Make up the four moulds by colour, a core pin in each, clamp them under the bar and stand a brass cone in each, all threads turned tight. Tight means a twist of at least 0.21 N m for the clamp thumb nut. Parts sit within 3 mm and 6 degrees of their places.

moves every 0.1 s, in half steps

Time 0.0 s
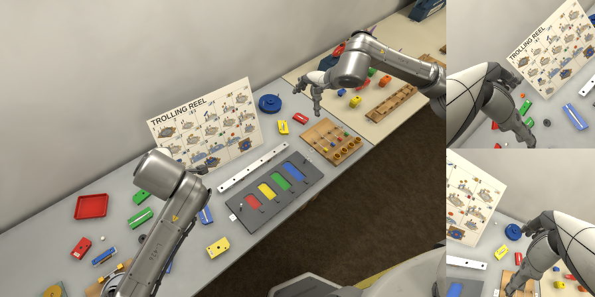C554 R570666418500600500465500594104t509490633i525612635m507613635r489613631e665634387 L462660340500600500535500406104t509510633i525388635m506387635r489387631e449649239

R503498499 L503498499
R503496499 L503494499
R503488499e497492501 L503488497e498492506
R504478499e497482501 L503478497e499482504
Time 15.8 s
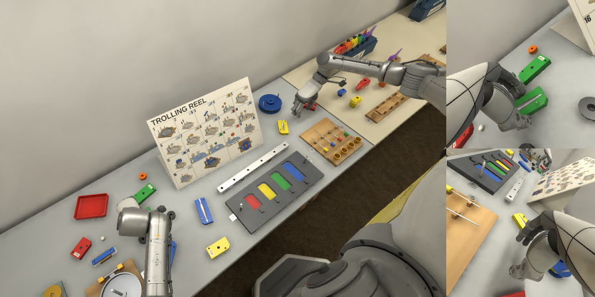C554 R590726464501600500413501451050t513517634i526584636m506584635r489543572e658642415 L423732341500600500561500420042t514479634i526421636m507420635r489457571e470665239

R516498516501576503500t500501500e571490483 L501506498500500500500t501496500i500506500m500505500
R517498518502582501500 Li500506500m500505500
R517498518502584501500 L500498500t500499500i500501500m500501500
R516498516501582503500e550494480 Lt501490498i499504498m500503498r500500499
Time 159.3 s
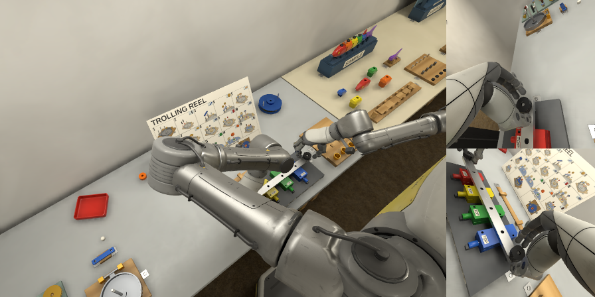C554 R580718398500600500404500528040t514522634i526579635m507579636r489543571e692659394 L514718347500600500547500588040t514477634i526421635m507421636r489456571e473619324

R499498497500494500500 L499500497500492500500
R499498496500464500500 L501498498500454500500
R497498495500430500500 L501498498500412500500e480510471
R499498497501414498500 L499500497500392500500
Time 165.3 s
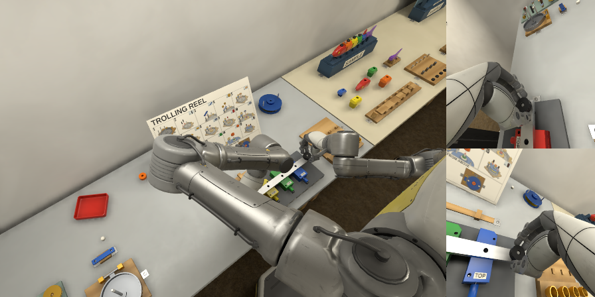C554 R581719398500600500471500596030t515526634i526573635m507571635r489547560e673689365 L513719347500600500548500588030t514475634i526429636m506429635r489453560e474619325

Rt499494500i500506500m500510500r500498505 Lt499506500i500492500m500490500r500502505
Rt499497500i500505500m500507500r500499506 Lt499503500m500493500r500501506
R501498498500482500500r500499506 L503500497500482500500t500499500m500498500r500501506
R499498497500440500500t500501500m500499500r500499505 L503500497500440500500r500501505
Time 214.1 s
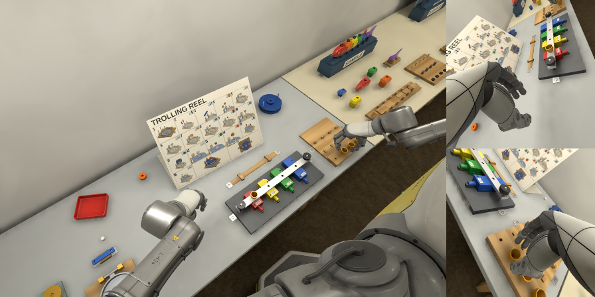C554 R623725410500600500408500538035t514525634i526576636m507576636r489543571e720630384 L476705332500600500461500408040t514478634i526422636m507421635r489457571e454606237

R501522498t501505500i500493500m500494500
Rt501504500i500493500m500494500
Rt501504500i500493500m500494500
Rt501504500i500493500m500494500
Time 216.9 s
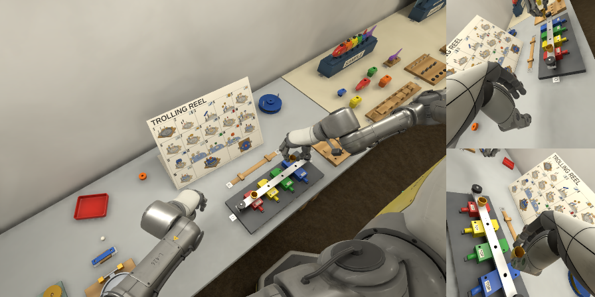C554 R559706384500600500402500520018t515531634i526565636m506566635r489547560e668663404 L476705332500600500461500408040t514478634i526422636m507421635r489457571e454606237

R414498422499492502500t501515496e385544493
R424506428500490500500t501515496
R440518439500492500500t500515496
R464530461499496502500t500515496
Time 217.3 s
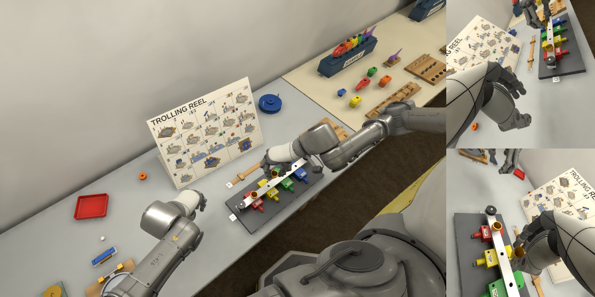C554 R542708369501600500401501514018t515531634i526565636m506566635r489547560e646671401 L476705332500600500461500408040t514478634i526422636m507421635r489457571e454606237

R487536483t500515496
R503528497t500515496
Rt500515496
Rt500515496
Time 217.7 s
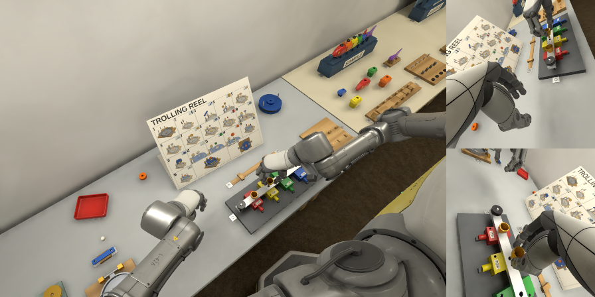C554 R540713367500600500401500514018t515531634i526565636m506566635r489547560e646674398 L476705332500600500461500408040t514478634i526422636m507421635r489457571e454606237

Rt500515496
Rt500515496
R502500501t500515496
R500502500t500515496
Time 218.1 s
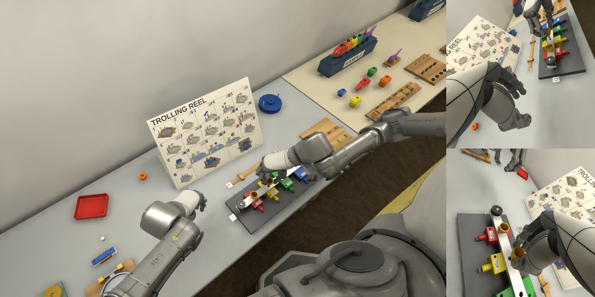C554 R540713367500600500401500514018t515531634i526565636m506566635r489547560e646674398 L476705332500600500461500408040t514478634i526422636m507421635r489457571e454606237

R500506500t500515496
R500508500t500515496
R503508499t500515496
R503506499t500515496
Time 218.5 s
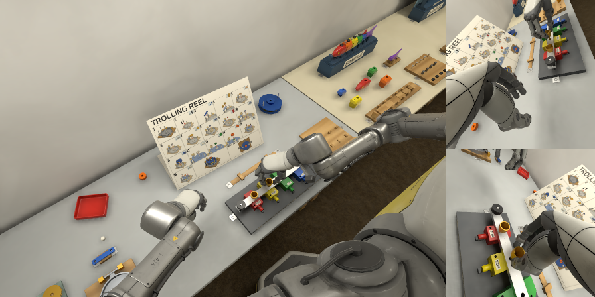C554 R539715367500600500401500514018t515531634i526565636m506566635r489547560e646675397 L476705332500600500461500408040t514478634i526422636m507421635r489457571e454606237

R503504499t500515495
Rt500515495
Rt499515496
Rt499515496
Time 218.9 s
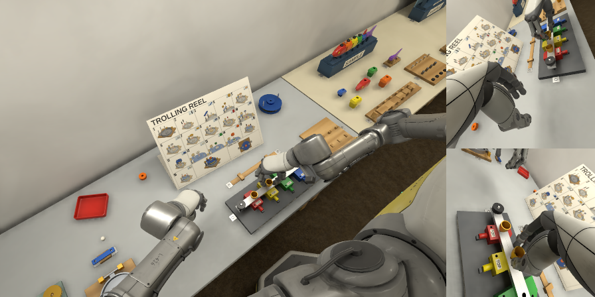C554 R539716367500600500401500514018t515531634i526565636m506566635r489547560e646675397 L476705332500600500461500408040t514478634i526422636m507421635r489457571e454606237

Rt499515496
R502502501t499515496
R502508501t499515496
R503510499t499515496
R503510499t499515496
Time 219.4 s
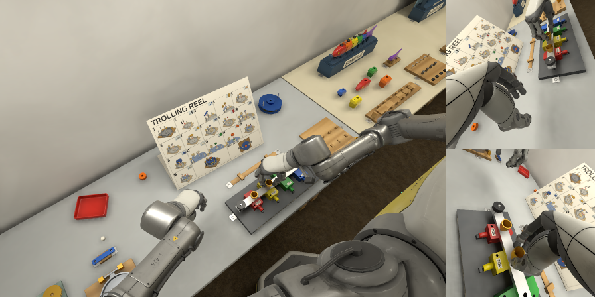C554 R539718367500600500401500514018t515531634i526565636m506566635r489547560e646676397 L476705332500600500461500408040t514478634i526422636m507421635r489457571e454606237

R503508499500498500500t499515496
Rt499515496
R502500501500500500500t499515496
Rt499515496
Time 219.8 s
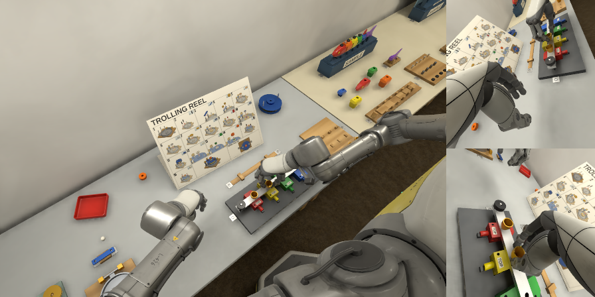C554 R539719367500600500401500513018t515531634i526565636m506566635r489547560e646676396 L476705332500600500461500408040t514478634i526422636m507421635r489457571e454606237

R503498499t499514496m500496498
Rt499507498i499496498m500498499
Rt500499500i500501500m500499500
Rm500501500
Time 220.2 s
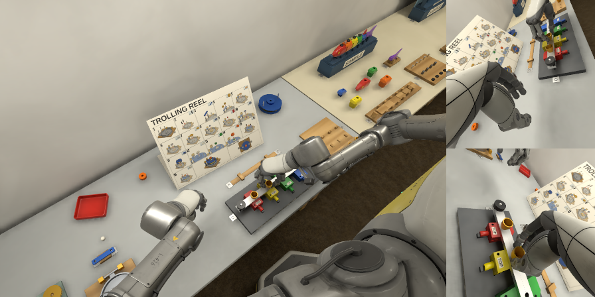C554 R539719367500600500401500513020t515530634i526566636m506566635r489547560e646676396 L476705332500600500461500408040t514478634i526422636m507421635r489457571e454606237

Ri500501500
Rt500500499i500501500m500501500
R503496499t500499500i500502500m500502500
R502486501t499495500i500505500m500507500r500499501
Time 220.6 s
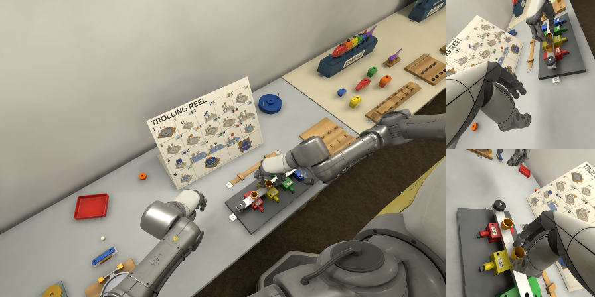C554 R539719367500600500401500513023t515529634i526568636m506568635r489547560e646676396 L476705332500600500461500408040t514478634i526422636m507421635r489457571e454606237

R504470501t499497501i500506500m500506500r500498505
R520462517500504500500t500497500i500505500r500499505
R546464540500510500500t499496500i500506500m500504500r500499506
R571476560500516500500m500504500r500499505e572468523
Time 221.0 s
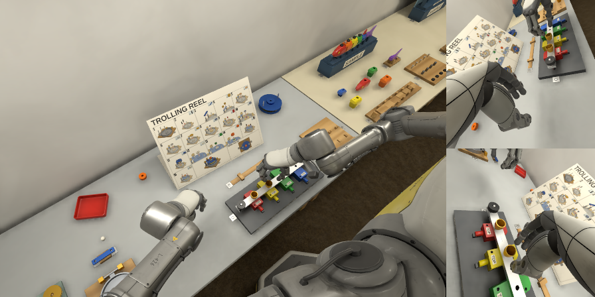C554 R543712371500600500401500517034t514524634i526575636m506574635r489545566e650673399 L476705332500600500461500408040t514478634i526422636m507421635r489457571e454606237

R586490574500518500500t500498500i500503499r500498505e593462517
R593498576500520500500t500501500r500499503e604460508
R598500573500520500500
R600498568502520501500
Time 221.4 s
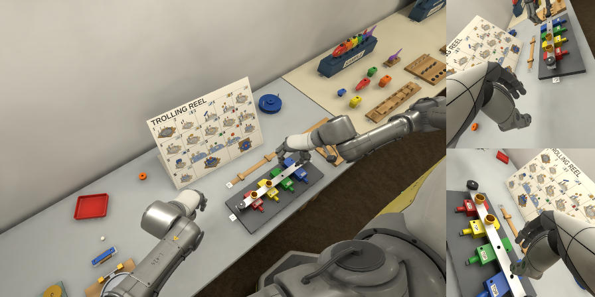C554 R563711387500600499405500531038t514523634i526577635m506577636r489543571e673664401 L476705332500600500461500408040t514478634i526422636m507421635r489457571e454606237

R601498564503520499500
R604500561501522498500
R608500558500520500500e599432479
R609500552500520500500e596426476
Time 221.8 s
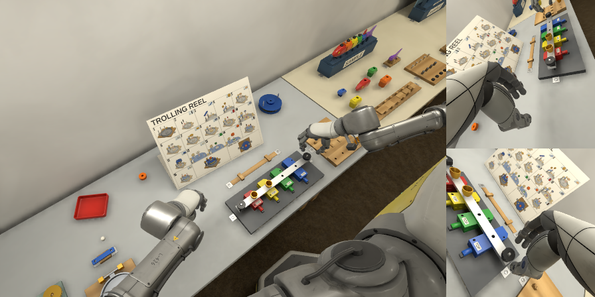C554 R585710401500600500411500545038t514524634i526577635m506577636r489543571e696652397 L476705332500600500461500408040t514478634i526422636m507421635r489457571e454606237

R613500549500520500500e588424469
R612500544500520500500e582420465
R613500540503520499500e573418462
R614500537503520499500
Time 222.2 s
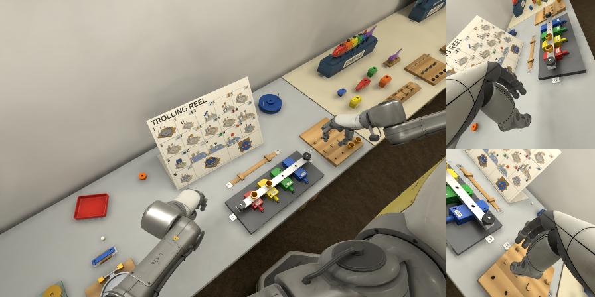C554 R609710411500600500418500558038t514524634i526577635m506577636r489543571e715634389 L476705332500600500461500408040t514478634i526422636m507421635r489457571e454606237

R614500532500518500500
R599514525500516500500
R574534517501512498500
R543544510501508498500
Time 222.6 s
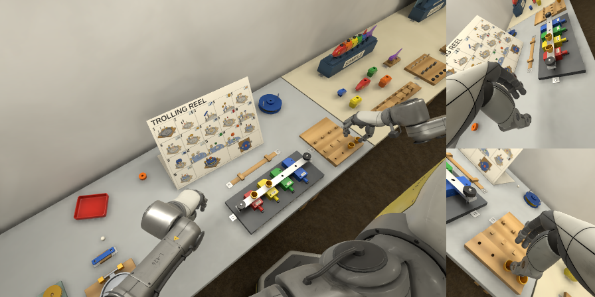C554 R630714416500600500426500567038t514524634i526577635m506577636r489543571e725622380 L476705332500600500461500408040t514478634i526422636m507421635r489457571e454606237

R516544503
R502530501
hold
R501500498
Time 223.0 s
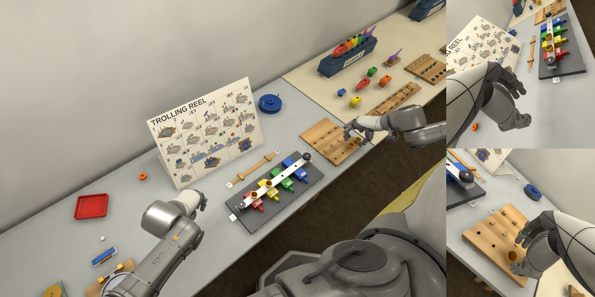C554 R632720417500600500427500568038t514524634i526577635m506577636r489543571e725628378 L476705332500600500461500408040t514478634i526422636m507421635r489457571e454606237

hold
hold
R501508496
R501522496t500501500i500501500m500499500
R501530498t501504500i500497500m500496500
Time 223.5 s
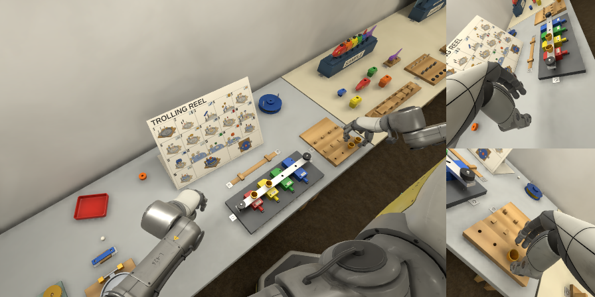C554 R632723417500600500427500568038t514524634i526578635m506577635r489543571e725630377 L476705332500600500461500408040t514478634i526422636m507421635r489457571e454606237

R499530497t501505500i500496500m500495500
R501522498t501505500m500495500
Rt501504500i500496500m500495500
Rt501504500i500496500m501495500
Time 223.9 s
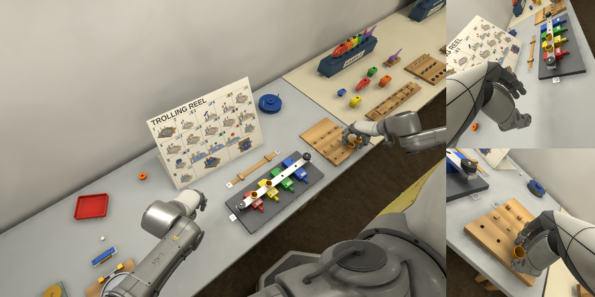C554 R632728417500600500427500568026t515530634i526573635m506571636r489543571e724635375 L476705332500600500461500408040t514478634i526422636m507421635r489457571e454606237

Rt501504500i500496500m501495500
Rt501504500i500496500m500494500
Rt500499500i500496500m500499499
R501500498i500496500
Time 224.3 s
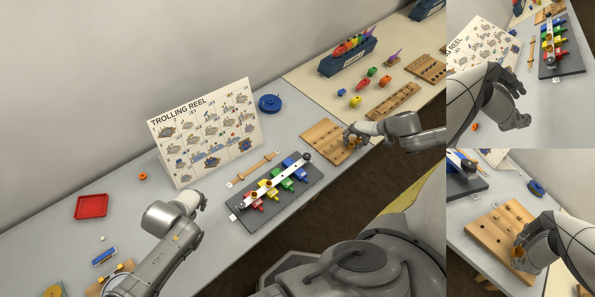C554 R632727417500600500427500568021t515531635i526568635m507567636r489543571e724634375 L476705332500600500461500408040t514478634i526422636m507421635r489457571e454606237

Ri500495500
Rt501506499i499500500m500496500
Rt501513498i499498499m499494499r500500498
Rt502516496i499496498m499493498r500500497
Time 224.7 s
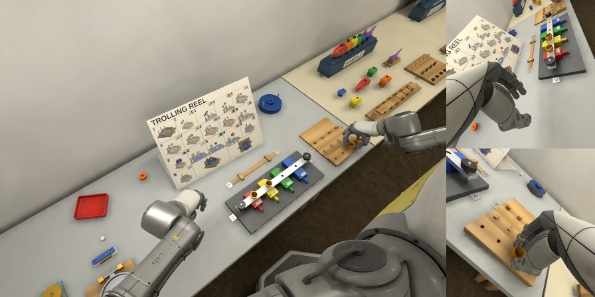C554 R632728417500600500427500568020t515531634i526567636m507567636r489543570e724635375 L476705332500600500461500408040t514478634i526422636m507421635r489457571e454606237

R501486498t501511497m500494497r500500497
R501468498t501510497r500500497
R497442497500498500500t500509497r500500497
R490416497t501510497i499496499r500500497e502426532 L501498498
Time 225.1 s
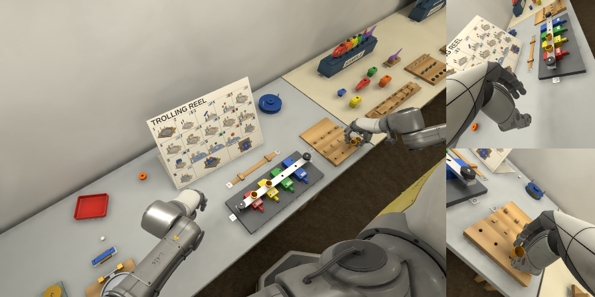C554 R632721417500600500426500568019t515532634i526567635m507567635r489544566e725629377 L476705332500600500461500408040t514478634i526422636m507421635r489457571e454606237

R466412493500492500500t501512497i499495499r500501497e487432546
R433426487500482500500t501513497m499493498r500501497e472462556
R405452482500474500500t501515496i499494498m499492497r500501497e453508563
R387478479500470500500t501514496e439546565
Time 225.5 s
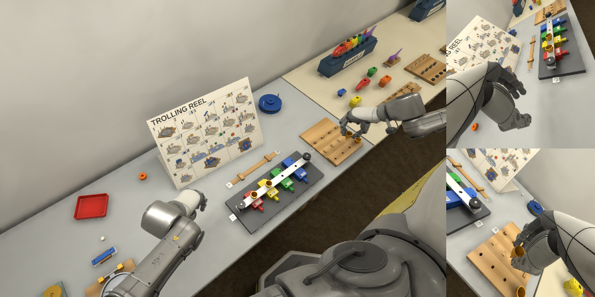C554 R619706415500600500419500558018t516532634i526567635m507567636r489545562e720621388 L476705332500600500461500408040t514478634i526422636m507421635r489457571e454606237

R379492470500466500500t501514496r500501498
R381496460499464502500t501514496r500502499
R386496451499464502500t501514496
R388496443499464502500t501514496
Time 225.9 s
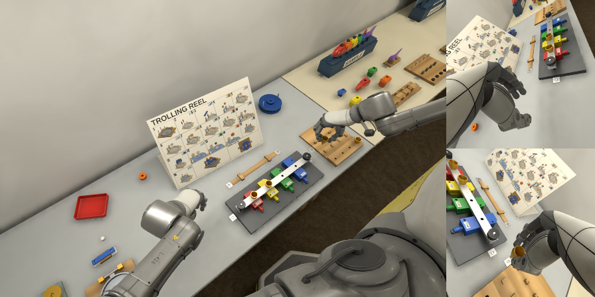C554 R593706407500600500407500536018t516532634i526567635m507566635r489546560e703636400 L476705332500600500461500408040t514478634i526422636m507421635r489457571e454606237

R390496436499464502500t500514496
R394498430500464500500t500514496
R400498426500464500500t500514496
R406498420499464502500t500514496
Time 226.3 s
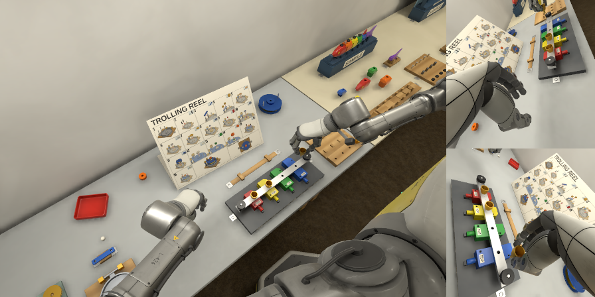C554 R570706392501600501400501509018t516532634i526567635m507566635r489547561e681649409 L476705332500600500461500408040t514478634i526422636m507421635r489457571e454606237

R417504423499466502500t500514496e398532522
R432516430499472502500t500514496e412528514
R458530453499482502500t500514496e443526501
R485538481497492501500t500514496e480524489
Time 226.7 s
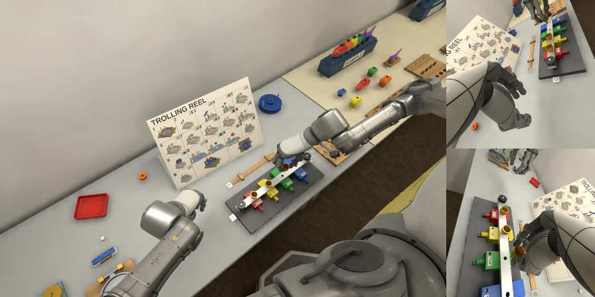C554 R554709378500600501401500488018t516532634i526567635m507566635r489547561e662656412 L476705332500600500461500408040t514478634i526422636m507421635r489457571e454606237

R501530498t500514496
Rt500514496
Rt499509498i499496499m500494497
Rt499509498
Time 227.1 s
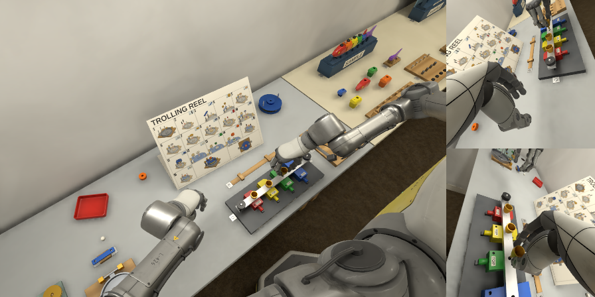C554 R554713378500600500401500487018t516532634i526567635m507566635r489547561e662658410 L476705332500600500461500408040t514478634i526422636m507421635r489457571e454606237

Rt499509498
Rt499510497
Rt499511497
R503502499t499510497
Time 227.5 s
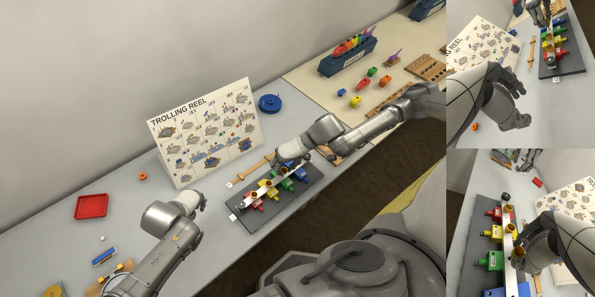C554 R554713378500600500401500488019t515532634i526567635m507566635r489547561e662658410 L476705332500600500461500408040t514478634i526422636m507421635r489457571e454606237

R503506499t499510498
R502508501t499510498
R502510501t499510498
R503508499501500498500t499510497
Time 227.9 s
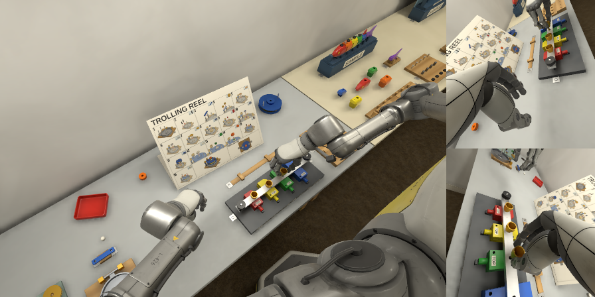C554 R554715378500600500401500488019t515531635i526567635m507566635r489547561e662659409 L476705332500600500461500408040t514478634i526422636m507421635r489457571e454606237

R503506499t499510497
Rt499510497
Rt499510497
Rt499510497
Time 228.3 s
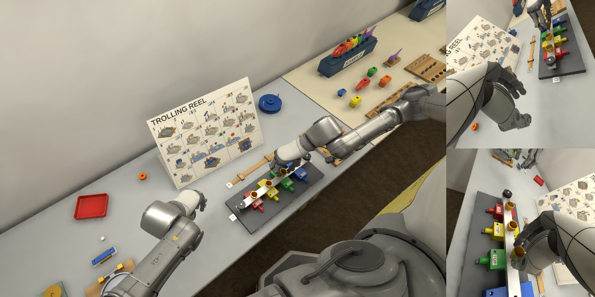C554 R554716378501600500401501488019t515531634i526567635m507566635r489547561e662659409 L476705332500600500461500408040t514478634i526422636m507421635r489457571e454606237

Rt498510498
R504500499t498510498
R504504499t498510498
R503510499t498511497
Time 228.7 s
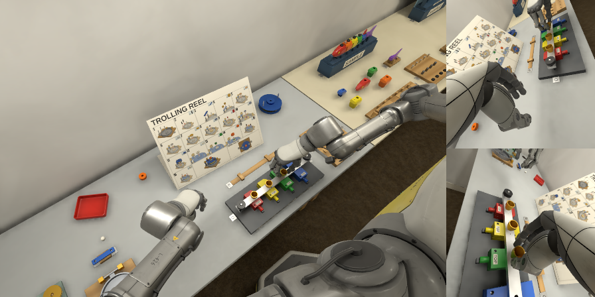C554 R554717378501600500401501488019t515531634i526567635m507566635r489547561e662659409 L476705332500600500461500408040t514478634i526422636m507421635r489457571e454606237

R503512499t498511497
R502510501t498510497
Rt498510497
Rt498510497
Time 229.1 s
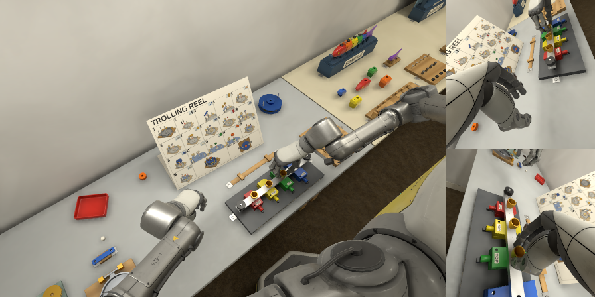C554 R554719378501600500401501488019t515531634i526567635m507566635r489547561e662660408 L476705332500600500461500408040t514478634i526422636m507421635r489457571e454606237

R503498499t498510498
Rt498510498
Rt498507498i500498499m500496498
Rt500502500i500499500m500499500
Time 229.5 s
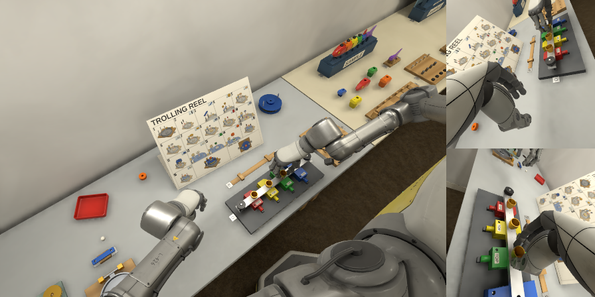C554 R554719378501600500401501488019t515531634i526567635m507566635r489547561e662660408 L476705332500600500461500408040t514478634i526422636m507421635r489457571e454606237

Rt500500499i500501500m500501500
Rt500499500
Ri500501500m500501500
R503498499t500499500i500501500m500501500
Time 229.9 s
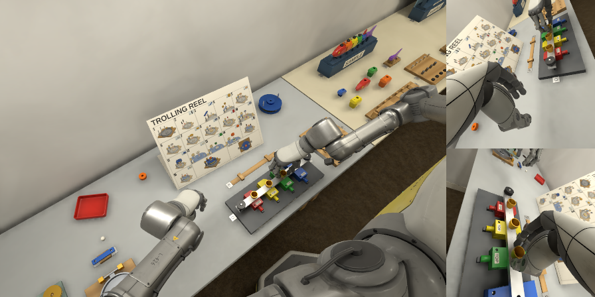C554 R554719378501600500401501488023t515529634i526568635m507568635r489547561e662660408 L476705332500600500461500408040t514478634i526422636m507421635r489457571e454606237

R503492499t500497500i500504500m500503500
R503476499t499494500i500507500m500508500r500498503
R510464503502502501500t500499500i500502500m500503500r500499506
R542462520500510500500t500498500i500503500m500504500r500499506
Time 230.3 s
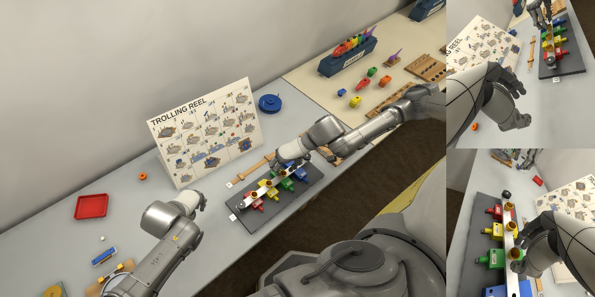C554 R555714379500600501401501489031t515526634i526573635m507573635r489545565e663659409 L476705332500600500461500408040t514478634i526422636m507421635r489457571e454606237

R574468538499520502500t500498500i500504500m500504500r500499506
R599482551499528502500r500498505
R610494556500532500500
R614500557500532500500
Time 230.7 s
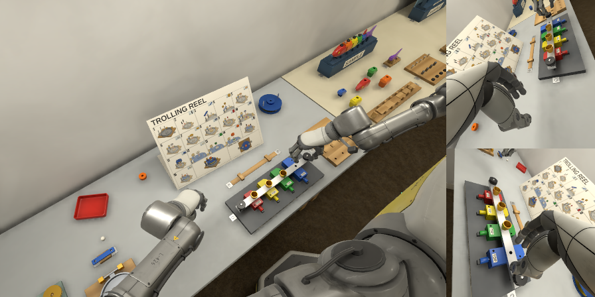C554 R576710390500600500400500510038t514524634i526577635m507578635r489543571e685651405 L476705332500600500461500408040t514478634i526422636m507421635r489457571e454606237

R612502557500532500500r500500501e606438465
R613502559501532498500
R611500559501532498500
R612500557503532499500
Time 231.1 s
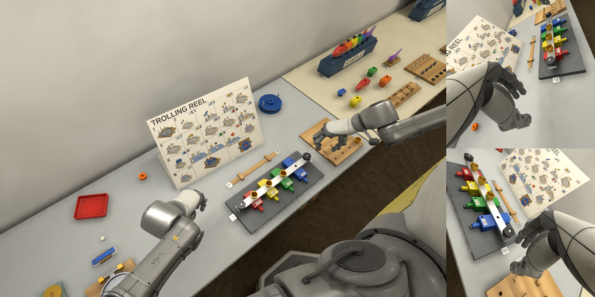C554 R600710403500600500406500533038t514524634i526578635m507578635r489543571e707636397 L476705332500600500461500408040t514478634i526422636m507421635r489457571e454606237

R612500557502532501500
R614502557500532500500
R614502557501532498500
R612500557503532499500
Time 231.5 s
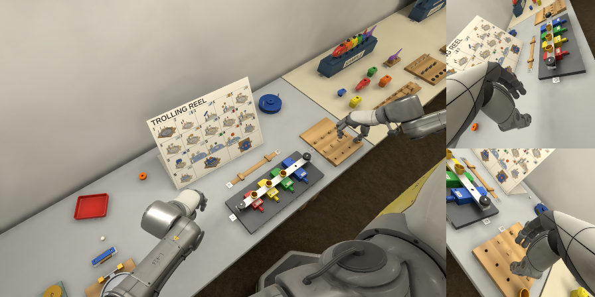C554 R625710415500600500416500555038t514524634i526578635m507578635r489543571e721621386 L476705332500600500461500408040t514478634i526422636m507421635r489457571e454606237

R606504555502530501500
R587522544500526500500
R562540530501518498500
R531546514503510499500
